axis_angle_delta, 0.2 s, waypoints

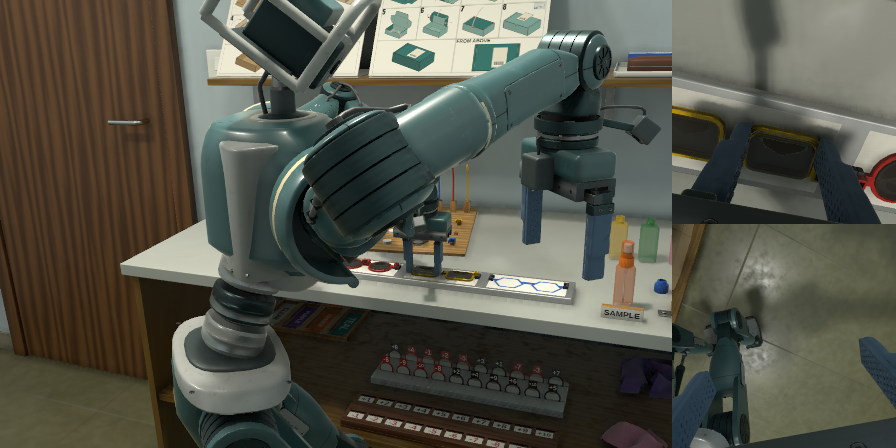R 252 -386 1087, 0 0 -100, -2 -100 0, 110. L 348 204 832, 5 5 -100, -76 65 0, 49. Base. Camera -191 -1003 1365, 27 91 -31, 95 -30 -5

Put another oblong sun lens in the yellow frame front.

left position: 0.0 0.0 0.0; gripper: 6.4
base: 0.0 0.0 0.0
